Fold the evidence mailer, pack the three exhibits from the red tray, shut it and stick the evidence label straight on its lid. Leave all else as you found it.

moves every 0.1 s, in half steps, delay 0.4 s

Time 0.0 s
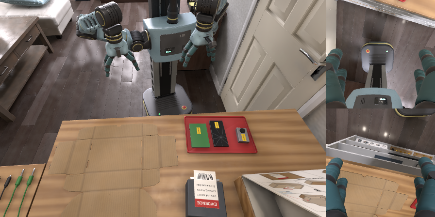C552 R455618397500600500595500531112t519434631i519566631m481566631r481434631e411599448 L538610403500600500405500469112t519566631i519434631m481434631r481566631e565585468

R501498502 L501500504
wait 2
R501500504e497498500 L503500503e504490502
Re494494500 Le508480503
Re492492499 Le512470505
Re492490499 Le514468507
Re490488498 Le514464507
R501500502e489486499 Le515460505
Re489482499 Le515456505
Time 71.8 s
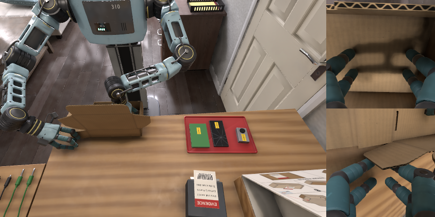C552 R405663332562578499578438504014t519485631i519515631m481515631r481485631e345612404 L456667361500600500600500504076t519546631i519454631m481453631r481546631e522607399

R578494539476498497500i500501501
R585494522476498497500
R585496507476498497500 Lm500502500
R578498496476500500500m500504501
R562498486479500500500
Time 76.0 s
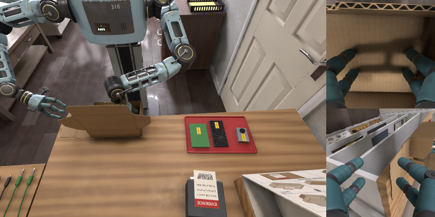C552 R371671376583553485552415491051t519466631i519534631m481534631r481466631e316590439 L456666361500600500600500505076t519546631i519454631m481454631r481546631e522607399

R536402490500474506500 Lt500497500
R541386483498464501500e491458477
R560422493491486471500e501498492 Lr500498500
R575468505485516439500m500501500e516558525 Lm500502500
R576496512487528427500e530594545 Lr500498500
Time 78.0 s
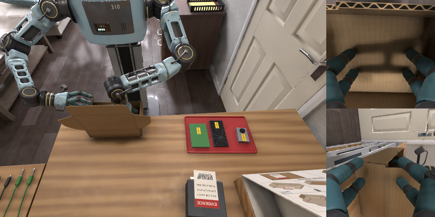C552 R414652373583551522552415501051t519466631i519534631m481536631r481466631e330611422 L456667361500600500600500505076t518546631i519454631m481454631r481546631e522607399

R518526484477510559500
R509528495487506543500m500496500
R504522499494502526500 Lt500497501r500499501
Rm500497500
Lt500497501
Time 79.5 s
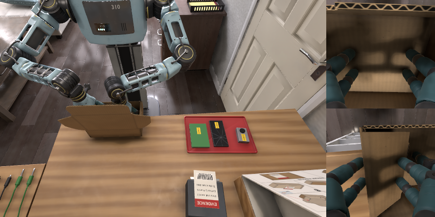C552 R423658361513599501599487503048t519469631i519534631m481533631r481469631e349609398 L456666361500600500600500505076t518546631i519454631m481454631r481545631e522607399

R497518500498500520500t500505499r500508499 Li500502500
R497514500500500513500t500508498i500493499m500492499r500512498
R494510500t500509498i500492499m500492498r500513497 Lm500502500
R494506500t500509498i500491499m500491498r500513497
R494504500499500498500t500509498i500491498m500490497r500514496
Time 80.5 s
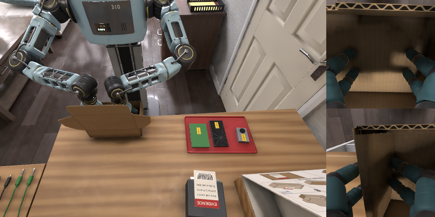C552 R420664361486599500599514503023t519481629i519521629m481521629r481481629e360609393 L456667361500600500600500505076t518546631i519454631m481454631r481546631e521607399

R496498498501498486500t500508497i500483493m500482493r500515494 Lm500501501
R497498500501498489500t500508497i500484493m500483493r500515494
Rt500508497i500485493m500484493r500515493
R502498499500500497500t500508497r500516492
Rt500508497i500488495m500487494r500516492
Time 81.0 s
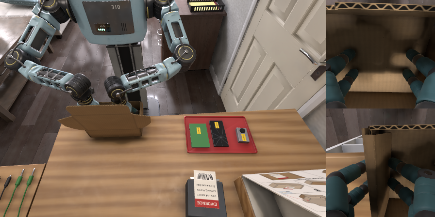C552 R419664361496600500600504503015t519485629i519516629m481516629r481486629e354609396 L456667361500600500600500505076t519546631i519454631m481454631r481546631e522607399

R504498499t500512496i500486495m500486494r500521491
Rt500513495i500485494m500484493r500522490
R504498499499500496500t500513495i500484493m500483492r500523489
R503500500502500477500t500512495i500486493m500485492r500520490
R500502500503500458500t500510496i500488495m500487494r500517492
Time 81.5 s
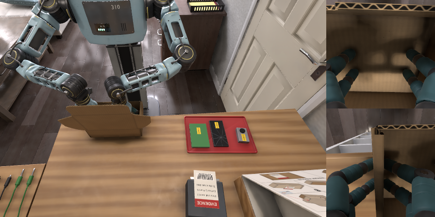C552 R419664361499600500600501503005t519488628i519509626m481509627r481489628e352609397 L456667361500600500600500505076t519546631i519454631m481454631r481546631e522607399

R497504500503500442500t500508497i500490496m500489495r500516493 Lt501497501
R497506500502500435500i500491496m500490495r500514493 Lm500500501
R497508500501500436500t500507497m500490495r500513494 Li500501501
R497510500502500443500t500506498i500490495r500512495 Lt500496501m500499500
R502514499501500457500t500505499r500510496
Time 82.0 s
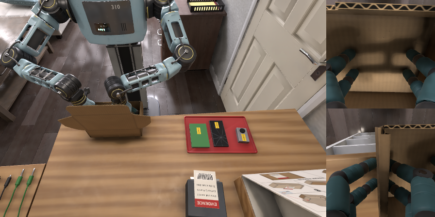C552 R418663361513599501599487503004t519489628i519510628m481510628r481489629e348610399 L456667361500600500600500505076t519546631i519454631m481455631r481546631e522607399

R504520499501500473500t500503500r500509497
R506524500
R507528499i500486494m500485493r500507499 Lm500499500
R507528499t500503499i500487494m500486494r500509497
R508528501m500486494r500508498 Lt500496500m500498500
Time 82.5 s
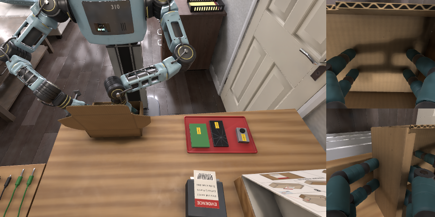C552 R417664361549587502587451503006t519491627i519513629m481513629r481492627e336611411 L456666361500600500600500505076t519546631i519454631m481455631r481546631e522607399

hold
hold
hold
R510510499503500503500t500501501i500489496m500489496r500504500
R510498499502500509500t500500501i500496499m500496499r500501500
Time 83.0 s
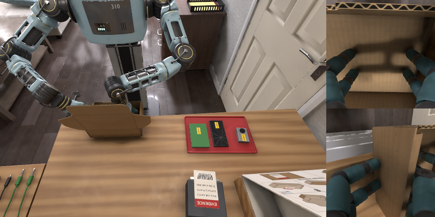C552 R417665361552585501585448503006t519493626i519515629m481515630r481494625e335611413 L456667361500600500600500505076t519546631i519454631m481454631r481546631e521607399

R513490500502500514500t500499500i500501500m500501500r500499500
R513488500500498521500t500497500i500503500m500503500r500497500e518490472
R514486501500498531500t500497500i500505500m500505500r500496500 Lt500496501
R513484500500500540500i500504500m500504500
R511464501498500544500t500500499i500501500m500502500
R510440499498500544500r500502499
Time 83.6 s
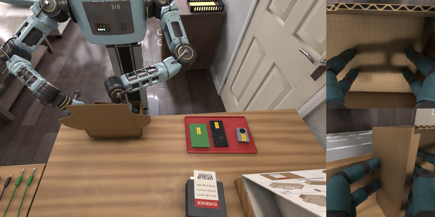C552 R417664361548588501588452502007t519492626i519516630m481516630r481493625e336611412 L456667361500600500600500505076t519546631i519454631m481454631r481546631e522607399

R504420499499500535500t500502499r500503499
R497414500500500524500
R483436499499500514500t500503499r500504499
R470464499
R472500498t500495502i500502500m500501500r500496502 Li500502500
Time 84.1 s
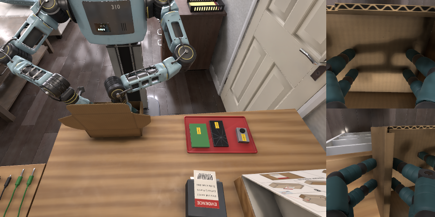C552 R418659361524597501597476503016t519487627i519519630m481520630r481487626e342608403 L456667361500600500600500505076t519546631i519454631m481454631r481546631e522607399

R483524499t500491504i500503501m500502501r500491504
R494534500t500490504i500503501m500503501r500489505
R500534500t500493503i500503501r500491504 Lt500497500
R500524500t500496502
R500524500m500502501r500497501
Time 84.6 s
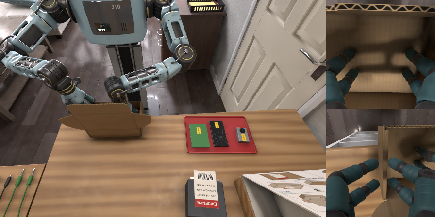C552 R415648361514599500599486503014t519489626i519519630m481520630r481490625e343604400 L456667361500600500600500505076t519546631i519453631m481454631r481546631e521607399

Ri500503502 Li500503501
Rm500502502
Ri500503503 Lt500498501m500500501
hold
Ri500502502m500500501
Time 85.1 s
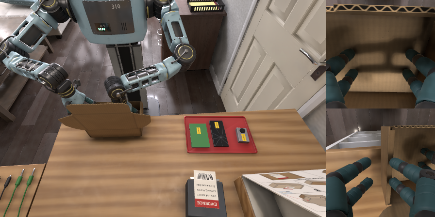C552 R414651361515599500599485503027t519478631i519521629m481522630r481478631e342605401 L456667361500600499600500505076t519545631i519453631m481453631r481546631e521607399

Ri500498501
Ri500497500m500497500 Li500503501
Ri500496499m500495499
R500490500i500495499
R503474500i500494499m500494499 Li500504501
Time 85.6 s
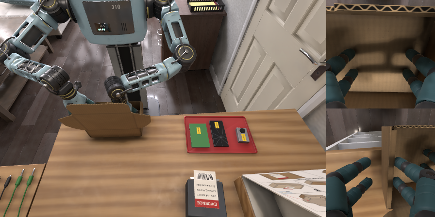C552 R414654361514599501599486503033t519478631i519527632m481527632r481478631e343606401 L456667361500600500600500505076t519546631i519454631m481454631r481546631e521607399

R503462500i500494498m500494498
R497464500i500494498m500493498 Lt500498501
R493484498i500498499m500498499 Lm500500499
R493506498t500499500i500501500m500501500r500499500
R494524500 Li500503500
R498530501
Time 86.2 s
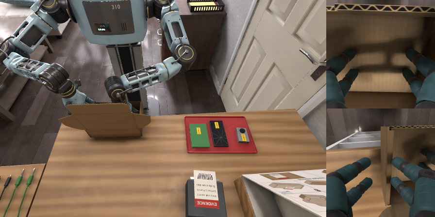C552 R414650361513599500599487503028t519478631i519522632m481522631r481478631e343604400 L456666361500600500600500505076t519546631i519454631m481454631r481546631e522607399

R500526500
R500520500m500502501 Lm500500501
R500520500i500502501 Lt500497500
Li500503501
hold
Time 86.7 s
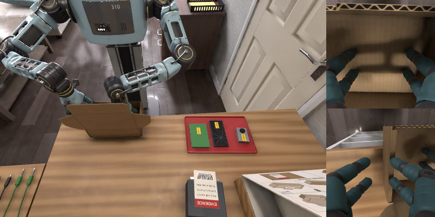C552 R413651361514599500599486503029t519477631i519522631m481522630r481477631e342605401 L456667361500600500600499505076t519546631i519454631m481454630r481547631e521607399

Ri500503502m500503502
hold
Rm500504502
hold
Ri500503502
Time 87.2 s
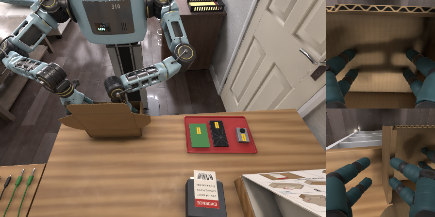C552 R413651361515599500599485503029t519477631i519522630m481522630r481477631e342605402 L456667361500600499600500505076t519546631i519454631m481453631r481546631e521607399

R500514500i500504503m500505503 L503518503t499501501i500500502m500498501r500503500
R500498500 L503500503t499502501m500497501
R503482500 L503474503i500499502r500504500
R511474501 L503428503t500503500i500499501m500497500r500502500
R521474503500500506500 L504380505i500498499m500499499e513450484
R531488502499500517500i500499499m500499499 L519360510m500500499e522442486
R537510497499500530500i500498498m500497498 L540370516e539444496
R530536495499500527500 L582406522502502499500i500499499
R520554496 L620442527
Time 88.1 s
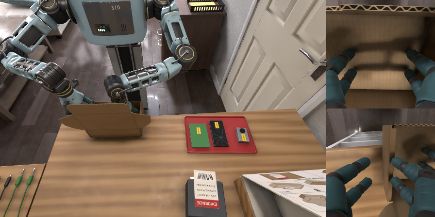C552 R413649360514599501599486503032t519477631i519525633m481525633r481477631e342604401 L456663360500600500600500505079t518548632i519453633m481451632r481549631e522606399

R508562501i500499500 L649474530502504499500
R503558503 L649490530
R500540503 L609498523
R498522501 L560500512
hold
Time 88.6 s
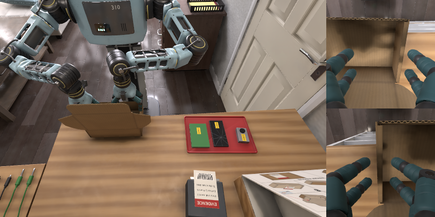C552 R419652359500600501600500503030t519477631i519524631m481523631r481477631e352605395 L467640363500600499600500504081t518549632i519451631m481451631r481549631e533596400

hold
L500500503
hold
hold
hold
